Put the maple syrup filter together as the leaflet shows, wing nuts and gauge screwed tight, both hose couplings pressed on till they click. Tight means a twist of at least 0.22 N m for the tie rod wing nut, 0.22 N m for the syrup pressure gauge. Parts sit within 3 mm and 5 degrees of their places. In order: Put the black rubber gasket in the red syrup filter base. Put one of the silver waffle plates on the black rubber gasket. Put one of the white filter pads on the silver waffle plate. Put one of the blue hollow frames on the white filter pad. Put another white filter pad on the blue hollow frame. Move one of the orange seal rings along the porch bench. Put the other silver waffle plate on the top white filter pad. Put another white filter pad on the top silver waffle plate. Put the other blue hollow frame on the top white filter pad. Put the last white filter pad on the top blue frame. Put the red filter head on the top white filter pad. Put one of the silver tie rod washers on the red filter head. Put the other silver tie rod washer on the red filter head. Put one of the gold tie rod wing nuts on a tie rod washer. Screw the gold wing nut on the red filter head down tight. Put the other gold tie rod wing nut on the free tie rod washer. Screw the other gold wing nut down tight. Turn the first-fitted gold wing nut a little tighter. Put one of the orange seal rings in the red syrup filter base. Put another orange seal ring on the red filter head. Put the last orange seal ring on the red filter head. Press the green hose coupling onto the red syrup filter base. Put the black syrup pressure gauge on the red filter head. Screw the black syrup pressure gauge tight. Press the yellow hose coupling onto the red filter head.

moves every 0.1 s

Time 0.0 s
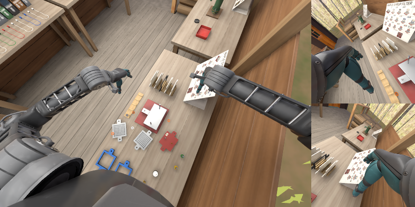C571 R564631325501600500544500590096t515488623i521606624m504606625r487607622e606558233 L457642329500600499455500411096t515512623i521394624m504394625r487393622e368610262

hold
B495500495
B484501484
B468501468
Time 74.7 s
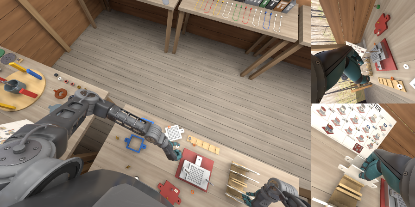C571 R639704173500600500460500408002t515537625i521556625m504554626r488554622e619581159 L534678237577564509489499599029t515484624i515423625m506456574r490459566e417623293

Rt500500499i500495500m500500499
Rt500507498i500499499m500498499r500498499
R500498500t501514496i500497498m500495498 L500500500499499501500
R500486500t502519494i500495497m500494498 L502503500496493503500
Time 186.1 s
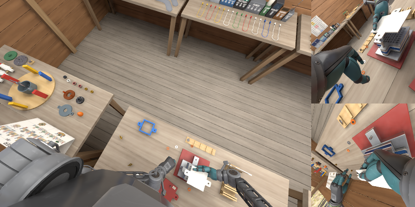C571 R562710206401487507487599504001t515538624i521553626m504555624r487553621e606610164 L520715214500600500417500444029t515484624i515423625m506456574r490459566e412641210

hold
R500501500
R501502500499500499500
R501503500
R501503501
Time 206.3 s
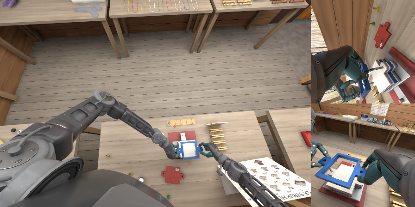C570 R578707236458591497493500600014t516526624i517567625m506545563r490543556e616594161 L537707233576564505493500600014t515474624i516433625m507455563r490457555e435625292

R499504502499499501500 L500503502499500501500
R499504503 L500504502
R500504503 L501504502
R499505501 L501504501
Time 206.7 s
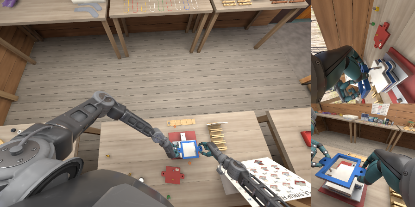C570 R578708237457590496492501600015t517526624i517567625m506545563r490543556e616595163 L537709234576565505493501600014t515474624i516433625m507455563r490457555e434627290

R499505500 L501504501
R500505500 L501504501
R499505500 L500505500
R499505500 L500505500
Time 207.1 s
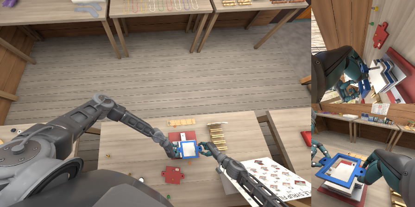C570 R578710237457590496492501600015t517526624i517567625m506545563r490543556e616597163 L537710234576565505493501600014t515474624i516433625m507455563r490457555e433628289

R499504500 L500504500
hold
hold
hold
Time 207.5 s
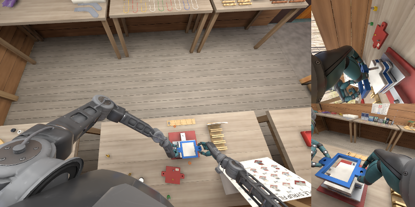C570 R578712237457590496492501600015t516526624i517567625m506545563r490543556e615598163 L537712234576565505493501600014t515474624i516433625m507455563r490457555e433629287

R499508500 L500508500
R499517500 L500516500
R499522499 L500521500
R499521500 L500521500
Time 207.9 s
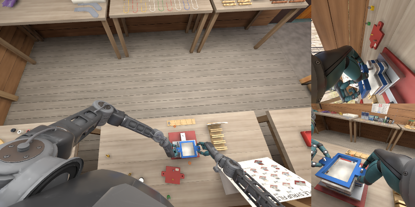C570 R578718237457590496492501600015t516526624i517567625m506545563r490543556e614602164 L537719234576565505493501600014t515474624i516433625m507455563r490457555e432634282

R499517500 L500517500
R499512500 L499512500
R499508501 L499508500
R499507500 L500506500t504471489
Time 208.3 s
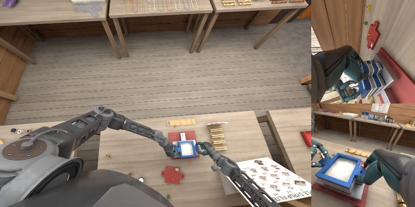C570 R578723237457590496492501600015t516526624i517567625m506545563r490543556e611607166 L537723234576565505493501600014t515474624i516433625m507455563r490457555e431637277

L500504500
Rt503524492i503475491 Lt503477493i503523492
Rt501509498i500491498 Lt501492498i501508498
R499500500t500499500i500501500 L500500500t500501500i500499500
Rt499497500i499503500 Lt500503500i500497500
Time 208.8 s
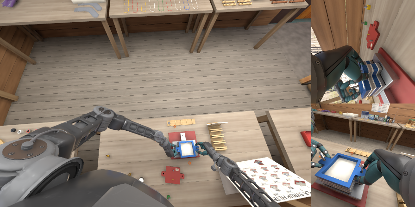C570 R578724237457590496492501600017t516524624i516568626m506545563r490543556e611608166 L537724234576565505493501600017t515476624i516432625m507455563r490457555e432638276

Rt500495500i500505500 Lt500504500i500495500
Rt500490500i500511500m500499505r500498504 Lt500510500i500490500m500501505r500502505
R502498500t499492500i499509500m500500506r500499505 L498499500t500508500i500492500m500501506r500501505
R506490501t499496500i499504500m500500506r500500507 L490493500t500505500i500496500m500500506r500501505
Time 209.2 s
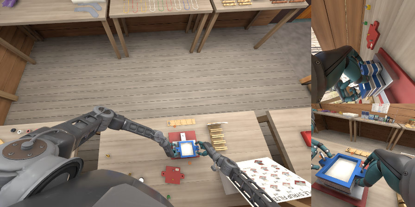C570 R578723237457590496492501600031t516516624i516578626m506545568r490541560e611607166 L537723234576565505493501600030t515484624i515422625m507456567r490459560e432637276

R510481501m500500506r500499506 L482485499m500500506r500501506
R512474502m500499505r500499505 L479477499m500500506
R512468501m500499504 L480470499t500499500r500501504
R511461501 L483460499
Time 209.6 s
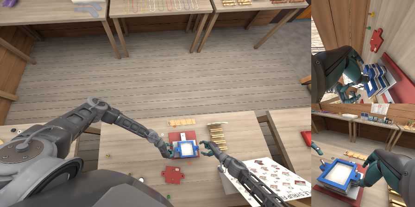C570 R583711238458590496492501600029t515516624i515577626m506544574r490540566e615598164 L528713233576565505493501600029t515484624i515423625m507456574r490460565e425631286

R509457500 L487453499
R507463500 L491458499
R504473500 L493470499
R501486500499500501500 L496485498
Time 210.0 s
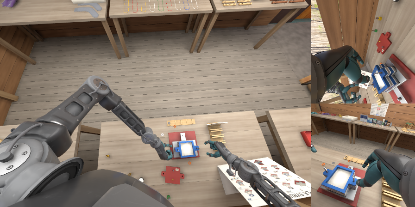C570 R585697238457590496493501600029t515516624i515577626m506544574r490540566e618586160 L524697233576565505493501600029t515483624i515423625m507456574r490460566e432612302

L499495499
hold
hold
hold
hold
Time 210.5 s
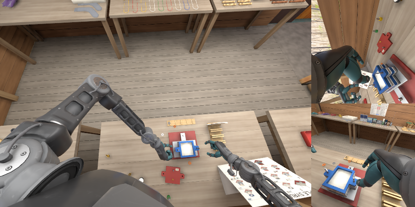C570 R585697238457590496493501600029t515516624i515577626m506544574r490540566e619585160 L524697233576565505493501600029t515483624i515423625m507456574r490460566e433611303

B500502505
B497505518
B493510537
B491516552
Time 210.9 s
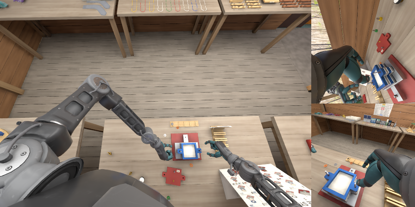C570 R586697244457590496493501600029t515516624i515577626m506544574r490540566e619586167 L525698239576565505493501600029t515483624i515423625m507456574r490460566e433612309

B491519561
B491519562
B493517555
B495513541
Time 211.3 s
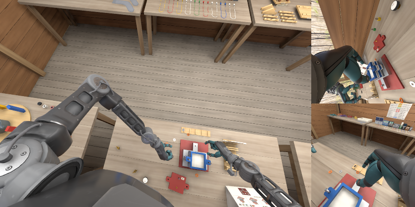C570 R583696243457590495491501600029t515516624i515577626m506544574r490540566e619584164 L522696237576565506491501600029t515483624i515423625m507456574r490460566e432610306

B498507522
hold
hold
hold
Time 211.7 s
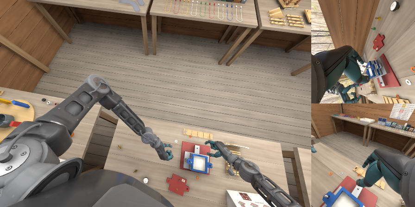C570 R587694242457590495492501600029t515516624i515577626m506544574r490540566e621582165 L526694236576565505492501600029t515483624i515423625m507456574r490460566e434608306

hold
hold
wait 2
Rt500497501i500505501m500500506r500499502
Rt499488501i502514501m499505524r499499516
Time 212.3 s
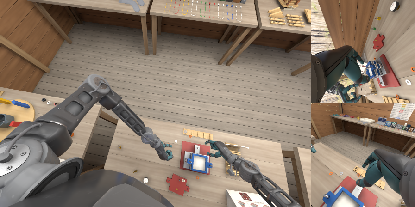C570 R587694242457590495492501600030t515515625i515578626m506543575r490540566e621582164 L526694236576565506492501600029t515483624i515423625m507456574r490460566e434608306

Rt500478500i504523499m498528544r498514542
Rt500477499i505522498m498551544r498544553
Rt500483498m499557526r498559538
Rt500492498i502506499m500532507r499552514
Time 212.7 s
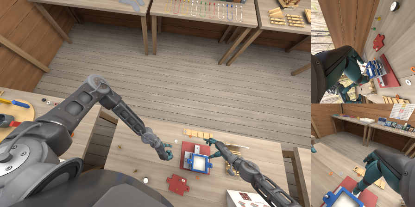C570 R587694242457590495492501600091t515491624i520604625m504589626r488577622e621582164 L526694236576565506492501600029t515483624i515423625m507456574r490460566e434608306

Rm500517499r500528500
Rr500512498
Ri500501500r500505499
R503501500t500507502i500493501m500492500r500494500
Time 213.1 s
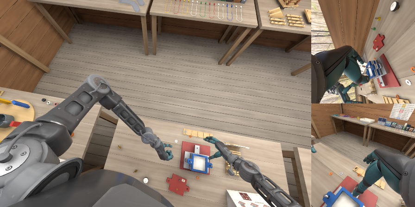C570 R587694242457590495492501600096t515488623i521604625m504606625r488606622e621582164 L526694236576565506492501600029t515483624i515423625m507456574r490460566e434608306

R513503500500501498500t500512501i500488501m500488500r500488500
R525505501500503495500t500512501i500487500m500488500
R538508501500505492500t500511500i500490500m500488500r500489500
R549511502500505491500t500511500i500489500m500488500r500488500
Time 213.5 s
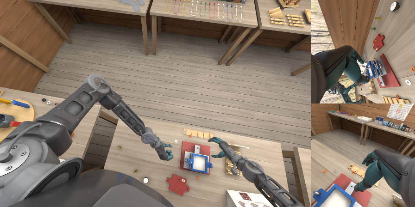C570 R597696242463593497496501600075t515501624i521590625m504592625r488593622e621582164 L526694236576565506492501600029t515483624i515423625m507456574r490460566e434608306

R554512502499506490500t500512500i500488500m500488500r500488500
R555512502499506489500t500511500i500489500m500488500r500489500
R555513502500506489500t500510500i500488500m500488500r500488500
R555513501500506489500t500510500i500488500m500488500r500488500
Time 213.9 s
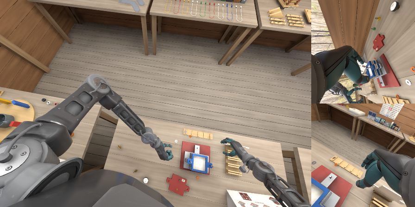C570 R620701243477597499504502600047t515514625i521576626m504576625r488578622e621584166 L526694236576565506492501600029t515483624i515423625m507456574r490460566e434608306

R555513502500506489500t500510500i500494500m500493500r500489500
R555512503500506489500t500510500i500495500m500495500r500494500
R553512502500506489500t500502499i500496499r500497500
R549511502500506490500t501512497i500489498m500494499
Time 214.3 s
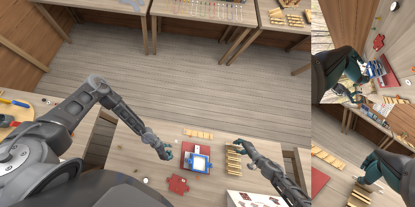C570 R644706244492600500513501599027t515525624i521567625m504568625r488567622e620590170 L526694236576565506492501600029t515483624i515423625m507456574r490460566e434608306

R536509501500504493500t500505499i500497499m500499499
R523505501500503495500t501513498i500495499m500497499
R512503500t500498501i500503501m500500501
R505501501500501498500t499495501i500504501m500501501
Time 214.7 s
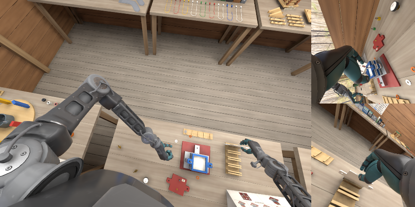C570 R656709244499600500518500598013t516534623i521561624m504565625r488567622e619594173 L526694236576565506492501600029t515483624i515423625m507456574r490460566e434608306

Rt499493502
hold
hold
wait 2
R503507500
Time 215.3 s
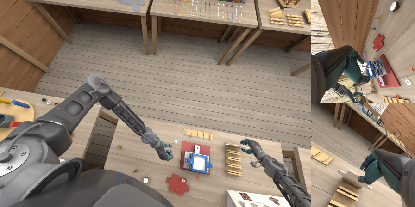C570 R656709245500600500518500598024t515527625i521566625m504566625r488567622e619594173 L526694236576565506492501600029t515483624i515423625m507456574r490460566e434608306

R504514500
R503518500
R502518500
R502516500
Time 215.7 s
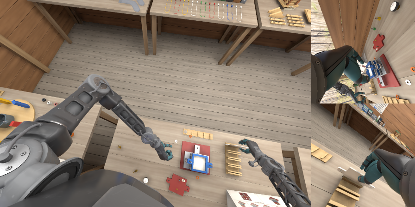C570 R658716244500600500518500598024t515527625i521566625m504566625r488567622e617600177 L526694236576565506492501600029t515483624i515423625m507456574r490460566e434608306

R500514501t500507500i500495500m500495500r500495500
R500509500
R500504500i500495500m500495500r500494500
Rt500506500i500495500m500495500r500494500
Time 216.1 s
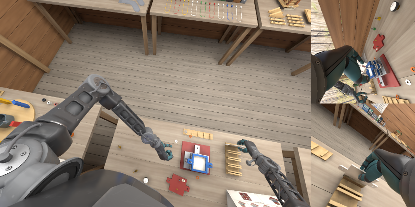C570 R658720245500600500518500598013t515534625i521561625m504562625r488562622e615604179 L526694236576565506492501600029t515483624i515423625m507456574r490460566e434608306

Rt500505500i500495500m500495500r500494500
Rt500505500i500495500m500495500r500494500
Rt500506500i500495500m500494500r500494500
R500500500i500495500m500494500r500494500
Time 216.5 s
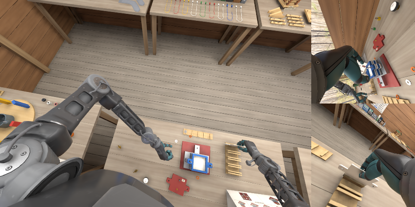C570 R658720245500600500518500598002t515539625i521556626m504556626r488555622e615604179 L526694236576565506492501600029t515483624i515423625m507456574r490460566e434608306

Rt500503499i500497500m500499500r500499499
Rt501509496i500497498m500499498r500497499
Rt502515494i500495497m500498498
Rt502518494i500493497m500496498
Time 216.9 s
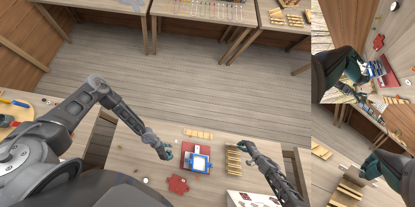C570 R658720244500600500518500598001t515539625i521554625m504555625r487554622e615604179 L526694236576565506492501600029t515483624i515423625m507456574r490460566e434608306

Rr501496498
Rt502516494
R500498500i499493497m501496498
R500487500
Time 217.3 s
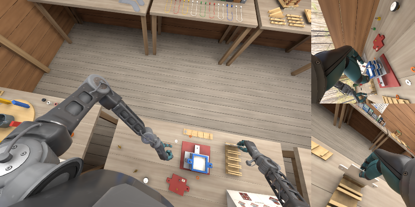C570 R657719244500600500518500598000t515540625i521554625m504555625r487554622e615604179 L526694236576565506492501600029t515483624i515423625m507456574r490460566e434608306

R501474501t501516494
R502463501500500500500
R501458500
R500456499i499491497r500498499
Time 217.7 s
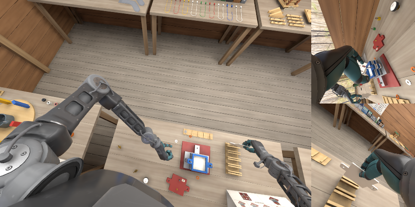C570 R658703245500600500518500598000t515541624i521555625m504554625r488552621e620591173 L526694236576565506492501600029t515483624i515423625m507456574r490460566e434608306

R500457499
R500464500
R500473500
R499485500
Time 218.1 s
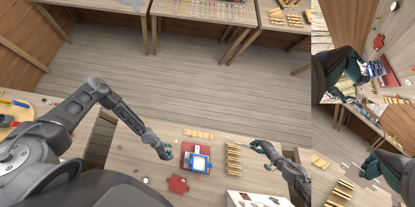C570 R658691245500600500518500598000t515541624i521555626m504554625r487552621e623579168 L526694236576565506492501600029t515483624i515423625m507456574r490460566e434608306

hold
hold
hold
R494499496501506506500 L501502498496492501500
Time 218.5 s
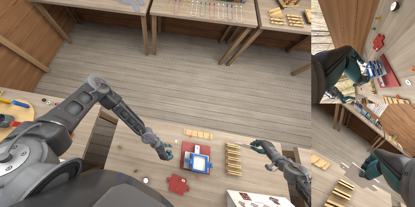C570 R658689245500600500518500598000t515541624i521555626m504554625r487552621e623578167 L526694236576565506492501600029t515483624i515423625m507456574r490460566e434608306

R487498491503512513500 L502505496492484503500
R480498486504517518500 L502507492489477504500
R477497485505520520500 L503508493488473504500
R475497484506522522500 L502508492487471504500e493523483
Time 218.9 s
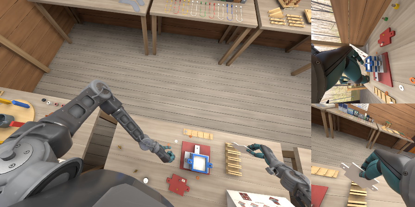C570 R648688239474596510544502590000t515541624i521555626m504554625r487552621e622576161 L527697234567571520457515589029t515483624i515423625m507456574r490460566e434613302

R475498483506523523500 L503508492486471504500e492525480
R475499483506522522500 L503508492486471504500e492526477
R475499483506522522500 L504508493487471504500
R474500483506522522500 L503508493487471505500
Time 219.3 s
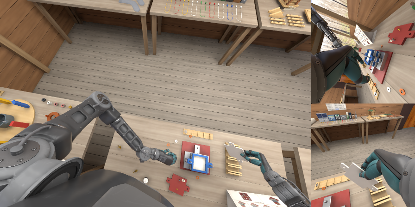C571 R634689230452582531569513571000t515541624i521555626m504554625r487552621e617575152 L526702230551581529424527559029t515483624i515423625m507456574r490460566e429625293

R474501483506522523500 L503508494487471505500
R474503483506523523500 L503509494487471504500e496523469
R473504482506523523500 L504509494487471504500e499521468
R473505483506522522500t500515495i500490496r501500500 L505508494487471504500e501519467
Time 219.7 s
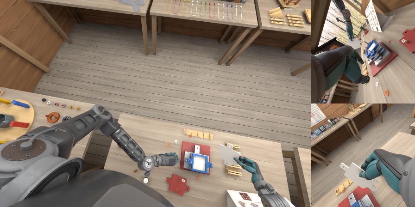C571 R622689224443561555581533549000t515541624i521555626m504554625r487552621e616574149 L526706228532590530406528517029t515483624i515423625m507456574r490460566e427635280

R472506482506522522500 L504508494486471504500e502518467
R472507483506522523500 L504508495487471504500e503517466
R471508483505522523500 L503508496487471505500e504515466
R471510483505522522500 L504508495487471505500e506512466
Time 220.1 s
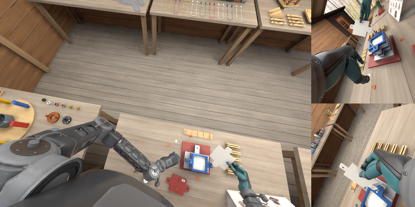C570 R613689220448537577579556527000t515540625i522555625m504554625r488553622e618574151 L530708227514597521407520470029t515483624i515423625m507456574r490460566e430640266

R470511484506522522500 L504508495487471504500e508511467
R468514482506522523500 L503508495487471504500e509509467
R468514484506522522500 L502508496487472504500e509507469
R469515484505522522500 L503507497490478504500
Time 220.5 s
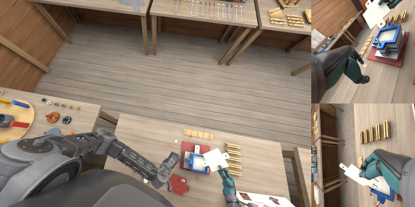C570 R601694214467516593563577509000t515540625i522555625m504554625r488554622e617582152 L531712224502600505427505432029t515483624i515423625m507456574r490460566e433644253

R469516484505522522500 L501505498493484503500
R469517484506522522500 L501502499496491501500
R468519485506522522500 L500501499498496500500
R468520486506522522500
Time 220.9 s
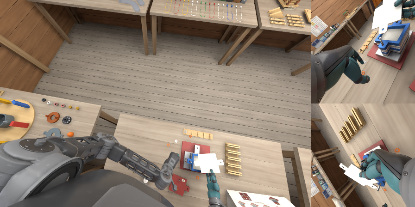C570 R590700208492503600540592501000t515540625i522555625m504554625r488554622e614595154 L531713224500600500435500424029t515483624i515423625m507456574r490460566e435645248

R469520487505521521500e486533507 L500500500
R475517489504517517500
R483512493503512513500
R491506495502507507500
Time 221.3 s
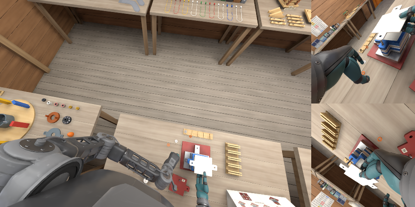C570 R580707203519497598514599500000t515540625i522555625m504554625r488554622e608606156 L531713224500600500435500424029t515483624i515423625m507456574r490460566e435645247

R496503498501503503500
R499501500500501501500
hold
hold
hold
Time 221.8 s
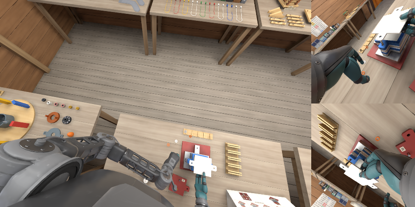C570 R580707203521497598512599500000t515540625i522555625m504554625r488554622e608607156 L531713224500600500435500424029t515483624i515423625m507456574r490460566e435645248

hold
R500500502502499502500
R501501504503498504500
R502501504503498504500
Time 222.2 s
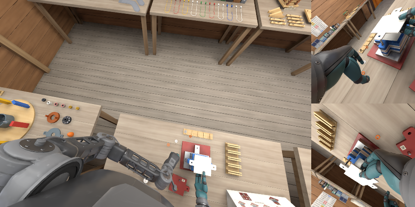C570 R580707204519495598509600503000t515540625i522555625m504554625r488554622e608607156 L531713224500600500435500424029t515483624i515423625m507456574r490460566e435645248

hold
hold
hold
hold
R500502500501500500500
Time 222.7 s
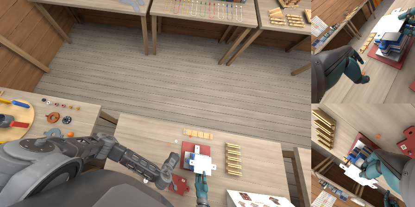C570 R580707204519495598508600504000t515540625i522555625m504554625r488554622e608607157 L531713224500600500435500424029t515483624i515423625m507456574r490460566e435645248

R500505500
R499505499
R500504499
hold
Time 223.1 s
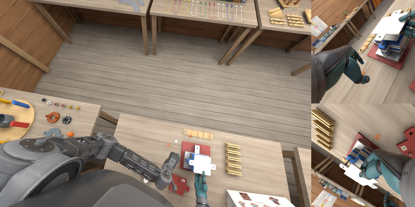C570 R580709204519494598508600505000t515540625i522555625m504554625r488554622e607609157 L531713224500600500435500424029t515483624i515423625m507456574r490460566e435645248

R501502501
Rt501516494m500497499r499499500
R500502502
R499504501
